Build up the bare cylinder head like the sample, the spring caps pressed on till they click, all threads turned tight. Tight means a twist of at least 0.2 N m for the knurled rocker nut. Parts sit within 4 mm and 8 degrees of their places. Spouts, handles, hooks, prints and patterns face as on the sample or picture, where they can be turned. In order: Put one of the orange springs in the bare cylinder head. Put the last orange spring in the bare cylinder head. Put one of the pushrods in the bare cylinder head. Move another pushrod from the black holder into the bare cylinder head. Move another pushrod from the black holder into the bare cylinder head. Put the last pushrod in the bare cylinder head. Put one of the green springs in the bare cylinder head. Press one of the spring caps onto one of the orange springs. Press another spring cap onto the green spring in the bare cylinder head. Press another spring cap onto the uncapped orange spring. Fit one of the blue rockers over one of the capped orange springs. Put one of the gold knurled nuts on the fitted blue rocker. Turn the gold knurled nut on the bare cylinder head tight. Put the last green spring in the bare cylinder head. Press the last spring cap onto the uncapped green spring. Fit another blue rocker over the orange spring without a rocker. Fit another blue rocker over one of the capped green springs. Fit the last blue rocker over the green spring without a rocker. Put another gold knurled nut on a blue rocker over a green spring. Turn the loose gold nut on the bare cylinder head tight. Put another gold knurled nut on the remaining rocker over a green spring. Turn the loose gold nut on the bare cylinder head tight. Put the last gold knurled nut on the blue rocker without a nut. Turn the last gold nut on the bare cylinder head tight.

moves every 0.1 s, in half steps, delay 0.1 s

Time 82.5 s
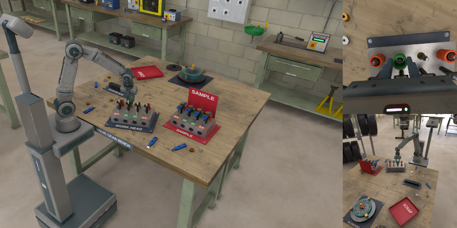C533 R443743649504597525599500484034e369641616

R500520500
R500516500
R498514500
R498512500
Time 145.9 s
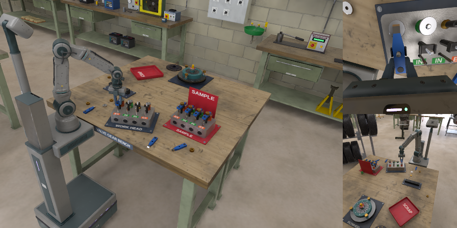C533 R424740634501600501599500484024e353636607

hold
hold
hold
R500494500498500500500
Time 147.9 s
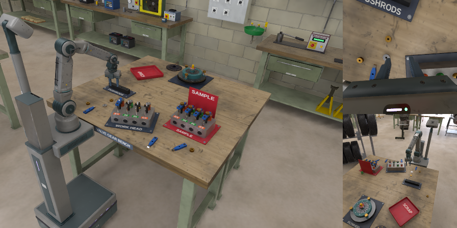C533 R407732691502599515599500485043e355638620

R469514606516500497500
R469514604516500497500
R471514603514500497500
R471516605514500497500
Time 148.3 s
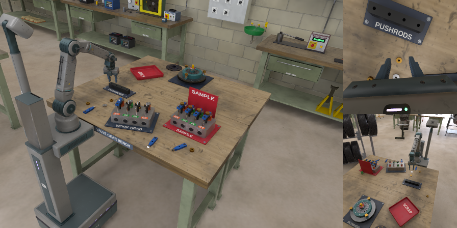C533 R400735714504597525599500485043e358641630

R469516606514500497500
R469516604514498497500
R471518603514498497500
R471520603514500499500
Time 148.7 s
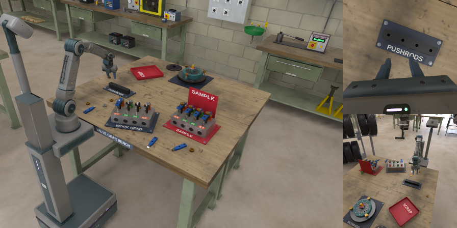C533 R393739734505594533599500485043e360645640

R471520603514500499500
R471520603512500498500
R472522601512500498500
R472524601512500498500
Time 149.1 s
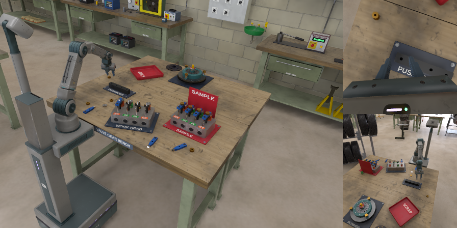C533 R386743757506591541599500485043e360653654

R472524601510500498500
R470526601508500499500
R470530599506500499500
R471534597506500499500
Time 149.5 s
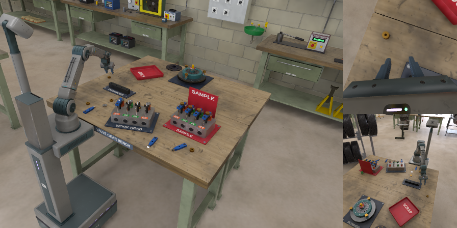C533 R380749779507588547599500485043e358665669

R473536597
R476542590504498497500
R478548577
R484546558502500500500
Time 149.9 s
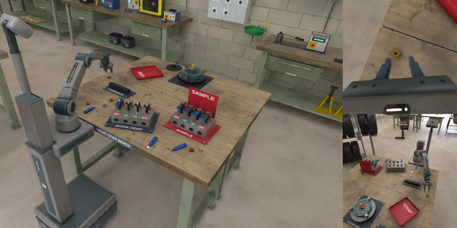C533 R373757799507587549599500486043e355685684

R492536534
R497524515
R500510502
R502502500
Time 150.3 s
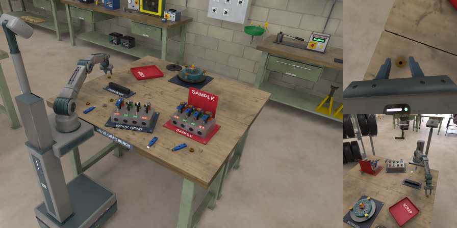C533 R371765806507587549599500486043e354699691

R502500500
hold
R500506500
R500520498
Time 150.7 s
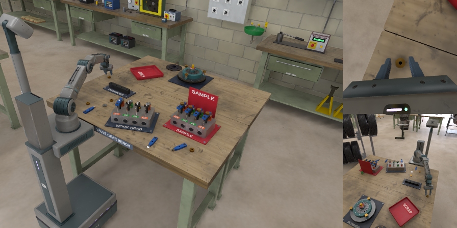C533 R371765806507587549599500486043e354699691

R502534498
R502536500
R500526500
R500512500
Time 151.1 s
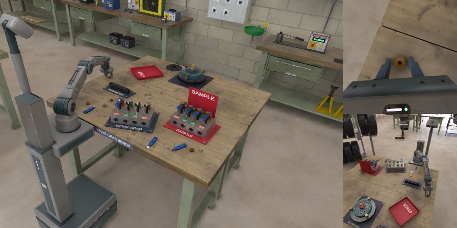C533 R372772806507587549599500486043e355701692

hold
hold
R500500500500500500474
hold
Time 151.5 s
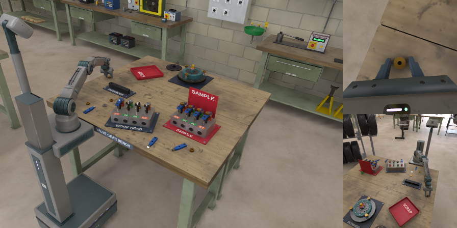C533 R372772806507587549599500486029e355702692

hold
hold
R500492498
R500476498
R504460491
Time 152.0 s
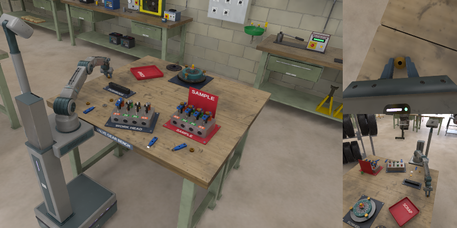C533 R371770806507587549599500486028e355701692

R509448472
R517442448
R523440427
R526446412
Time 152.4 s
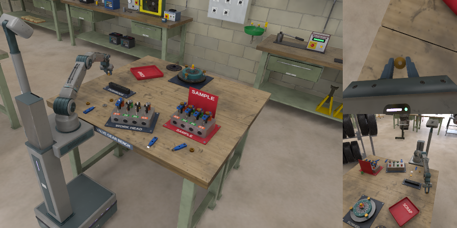C533 R374760798507586550599500486028e355689687

R529454405
R531460403
R532464402
R531466403
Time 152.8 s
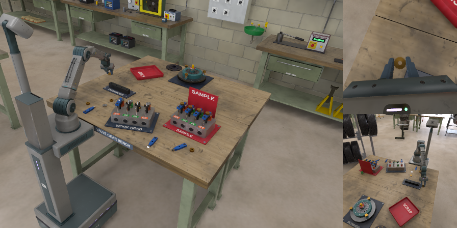C533 R381750777507586550599500486028e358667671

R530468401
R530472401
R532472400
R532474400
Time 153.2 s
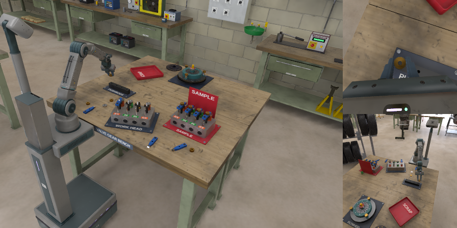C533 R388744756507586550599500486028e361653654

R532474400498502500500
R532476400
R532478400
R532478400
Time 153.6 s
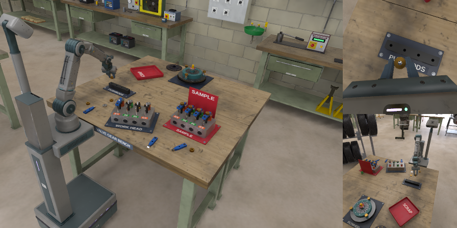C533 R395738734508587549599499485028e362644636

R532478400
R532480398
R532482398
R532482400500500502500
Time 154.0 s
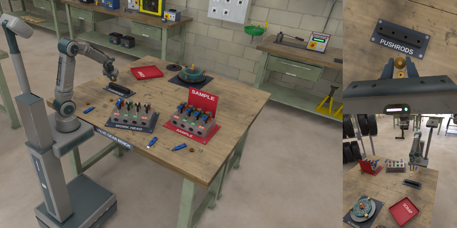C533 R402734711508587549599499485028e358639620

R532482400
R534482398
R534484398
R532486400
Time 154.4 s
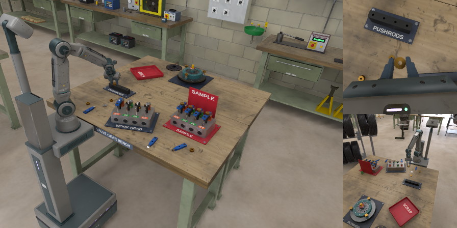C533 R409730689508586550599500485028e350636609

R532488400
R532488398
R534490398498502500500
R534492398
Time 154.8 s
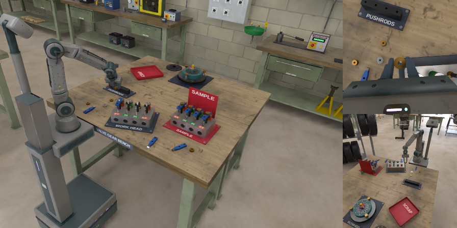C533 R417727667508586550599500485028e343636603

R532496400
R528502409
R523506428
R517512450
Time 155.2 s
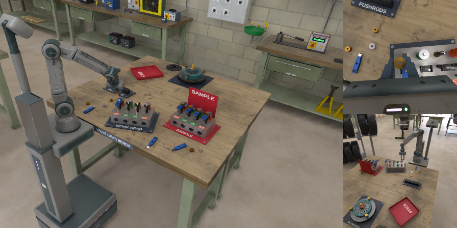C533 R423727646508587549599500484028e342636600

R509518474
R502516491
R500508500
hold
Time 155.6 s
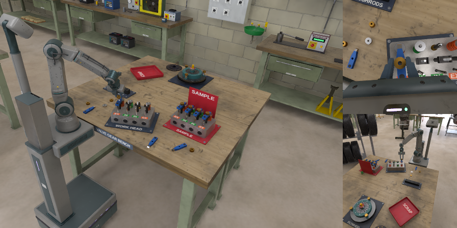C533 R425730641508587549599500484028e344636601

R500500500
hold
R500502500
R502510500
R502516500
R500520500
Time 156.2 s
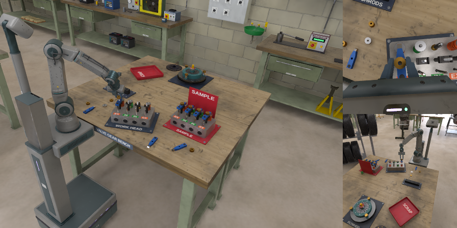C533 R425731641508587549599500484028e345636601

R500518498
R500510498
hold
hold
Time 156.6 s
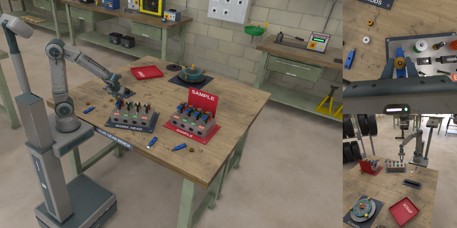C533 R425734641508587549599499484028e347636601

R500500500500500500500
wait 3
R500500500500500500511
hold
hold
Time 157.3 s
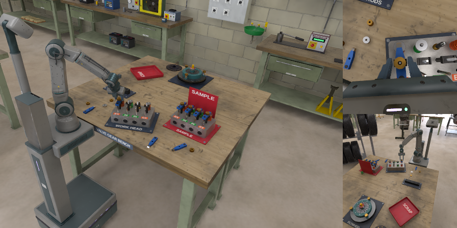C533 R425734641508587549599499484039e347636601

hold
R500500498496500501500
R500502498485500505500
R500504498472500505500
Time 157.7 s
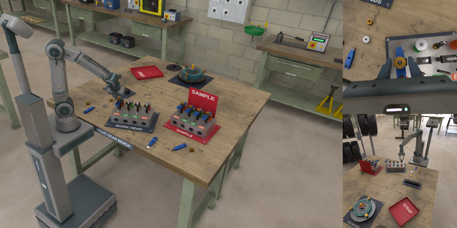C533 R425734641507589545599500484039e347636602

R500504498467500506500
R499502496467500506500
R501500496466500504500
R501500496466500504500
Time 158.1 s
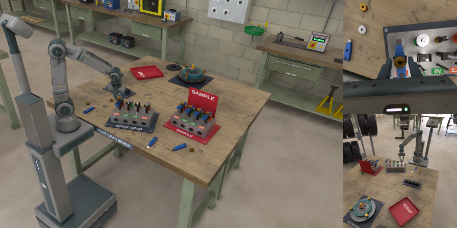C533 R425735640503597524599500484039e349636603

R500500498466500504500
R500500498469500506500
R502498498480500504500
hold
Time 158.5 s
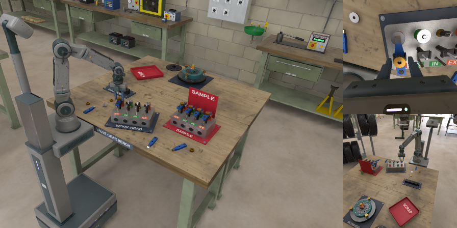C533 R425735640500600501599500484039e353636607

hold
R500500498502500500477
hold
R502500500
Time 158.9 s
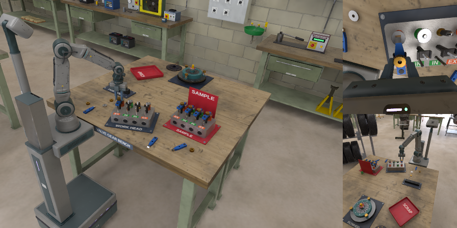C533 R425735640500600500599500484028e354636607

hold
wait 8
Re498500509
hold
hold
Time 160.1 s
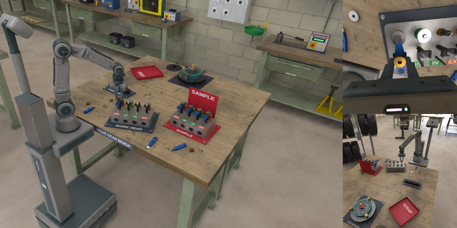C533 R425735640500600500599500484028e353636607

hold
hold
Re496500509
hold
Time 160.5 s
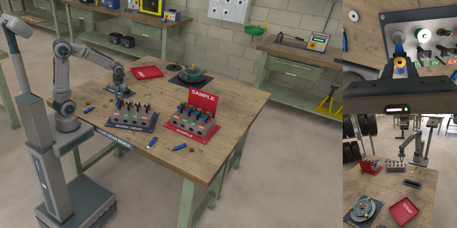C533 R425735640500600500599500484028e353636608

hold
hold
Re496502509
hold
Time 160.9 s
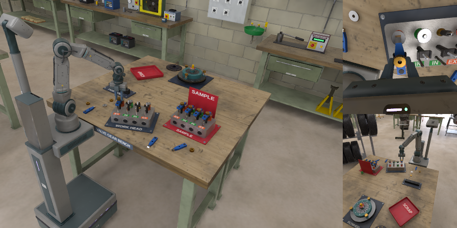C533 R425735640500600500599500484028e353636609

Re494500513
R502500500500502498507
R502500500500522498500
R502500500500550500500
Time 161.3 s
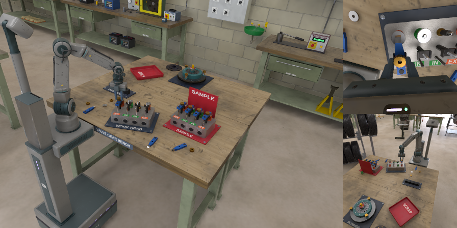C533 R425735640500600500599500484028e352636611

R502502500500574498500
R502502500498592498500e496502511
R502502500498602498500
R504502499500604498500e495502515
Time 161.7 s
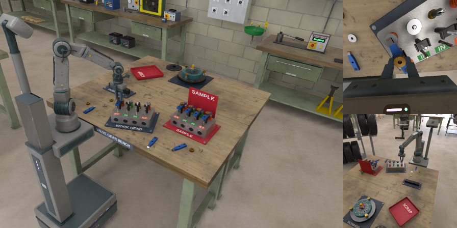C533 R425735640500600500578500437029e351637612

R504500499500604498500
R504500499498604498500
R504500497498604498500e489504529
R504500497498604498500
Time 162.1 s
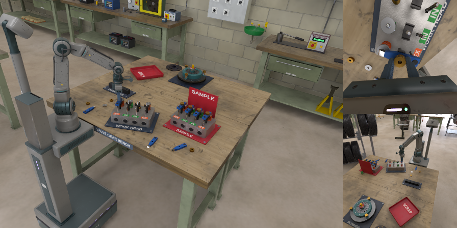C533 R424735640499600500511500401029e350637616

R504500497498604498500e481510559
R504500497498604498500
R503500495498604498500
R503500495498604498500
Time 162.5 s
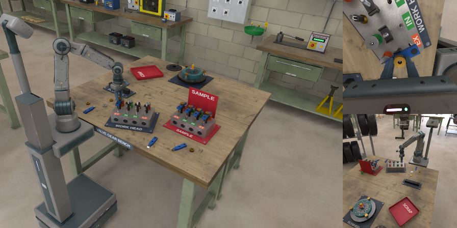C533 R425735640499600501438500421029e346639627

R503500495496604499500
R501500496496604499500
R501500496496604499500
R501500496498606500500
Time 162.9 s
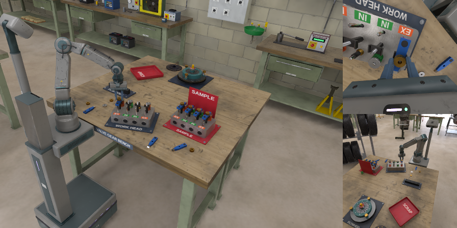C533 R425735640500600501401500487029e342646645

R501500496498606500500
R501500496498604500500
R501500496498604500500
R499500496498602500500
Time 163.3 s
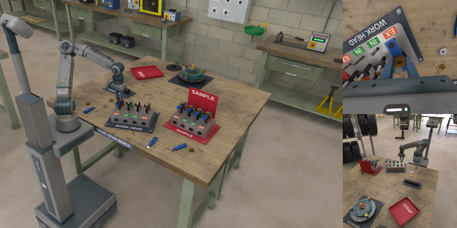C533 R425735640500600501421499561029e342657662

R499500496498588500500
R499500496498568500500e513552548
R499500496498540500500
R499500496498516500500
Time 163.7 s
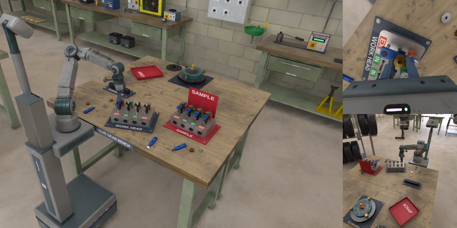C533 R425735640500600501473499596029e344668674

hold
hold
R500500500500500500500
hold
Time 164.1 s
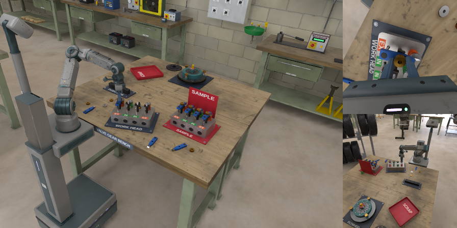C533 R425735640500600501480499598029e345670675

hold
hold
R500498498498474500511
R500498498498446500500
R499498496500420500500
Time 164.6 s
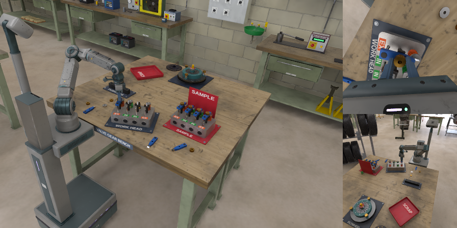C533 R425735640500600500473500596029e344669674

R499496496500404500500
R499496496500396500500
R499496496500394500500
R500498500500394502500
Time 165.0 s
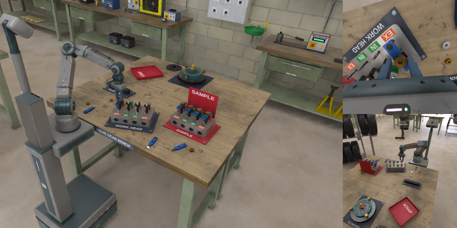C533 R425735640500600500418500558040e342658663

R500498502500394502500
R500498500500396500500
R500498498502396500500
R500500500500396502500
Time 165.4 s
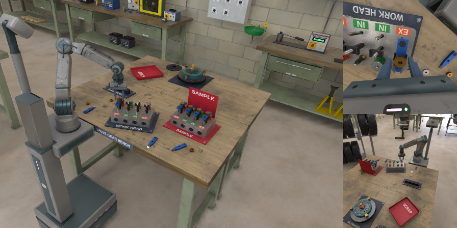C533 R425734640500600500402500482040e342647646

R500500500500396502500
R500500502500396500500
R500500500500394500500
R500500500500394502500
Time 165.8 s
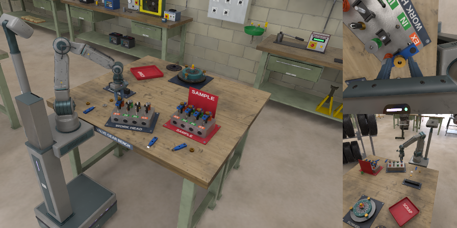C533 R425734640500600500444500417040e346639627

R500500500500396502500
R500500500500396500500
R500500500500396500500
R500498500500396502500
